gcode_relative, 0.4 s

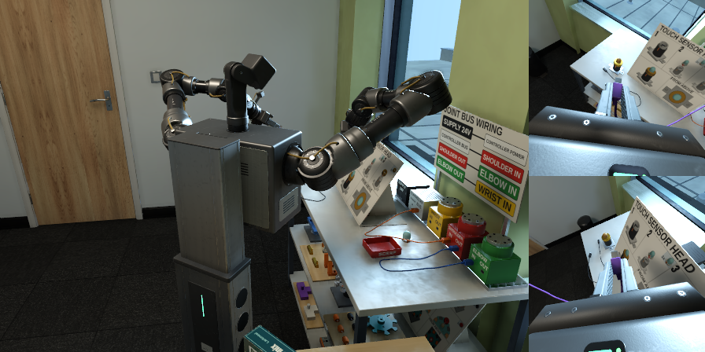R 582 -175 1129, 74 35 -58, 42 -91 0, 16. L 583 183 1129, 74 -35 -58, -42 -91 0, 16. Base. Camera -915 -703 1601, 78 50 -38, 53 -85 -2

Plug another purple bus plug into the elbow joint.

T1 G91 G1 X0.0 Y0.0 Z0.0 A0.0 B0.0 C0.0 S0.0
T2 G91 G1 X0.0 Y0.0 Z0.0 A0.0 B0.0 C0.0 S0.0
M100 (base) 0.1 0.0 -14.4
